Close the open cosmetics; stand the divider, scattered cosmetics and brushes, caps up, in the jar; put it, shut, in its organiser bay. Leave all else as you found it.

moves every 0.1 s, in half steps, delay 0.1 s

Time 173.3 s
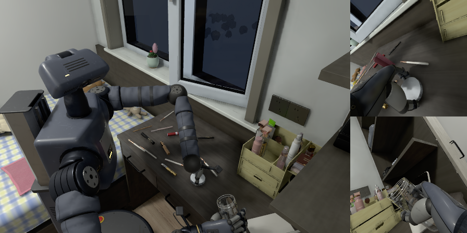C534 R556684376567515572568449447036t515521625i520581628m504563625r487573621l472582609e465667293 L529713438500600500477500403059t517492624i523418625m505417625r490457556l478458551e504626479

Rt499532493i500490500m501489496r500504500
Rr500498500 Lt501467495i499516498m501515497
Rr500492499 Lt500497500i500502500m500502500
Rr500495499 Lt500501500i500499500m500499500
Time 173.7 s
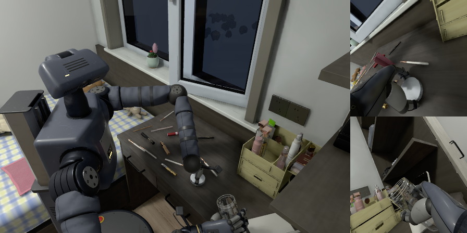C534 R556683376568514572568449447036t515521625i520581628m504563625r487577622l472582609e465667293 L529713438500600500477500403060t516493624i523418625m505417625r490457556l478458551e504626479

Rr500503500 Lt500502500i499497500m500497500
Rt499533492i501489500m501488495r500507501 Lt500502500i499496500m500496500
Ri501490500r500504501 Lt500506499i500493500m500493500r500501502l500501501
Rr500498500 Lt500511499i501486500m501486500r500503503l500502504
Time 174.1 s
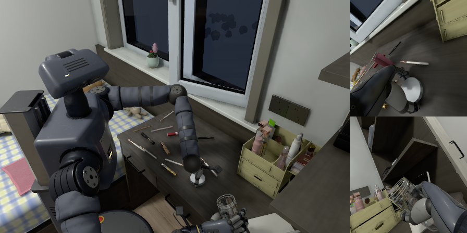C534 R556683376568514572568449447036t515521625i520581628m505563625r487579622l472582609e465668293 L529713438500600500477500403070t516498624i523412625m505412625r490457556l478458551e504626479

Rt499532492m500489496r501493499 Lt499508500i501489500m501489500r500502506l501502506
Rr500497499 Lt499503501i501496500m501496500r500501504l500501504
Rr500503500 Lt499498501m501501500r500500503l500500502
L500494500i500502500r500500502l500500502
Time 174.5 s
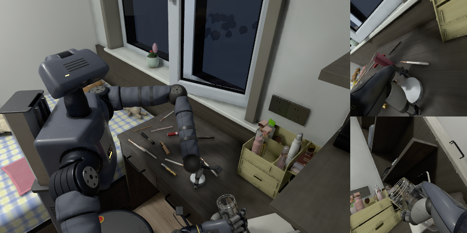C534 R556683376568514572568449447035t515522625i521581627m504563625r488575621l472582609e465668293 L529713438500600500477500403087t515505624i524403626m506403625r490460562l478460556e504626479

L500482500r500500502
Rt499531493r500497500 L500466500t500499500r500500502
Rr500495499 L500454500r500500502l501500501
Rr500498500 L499450502r500500502
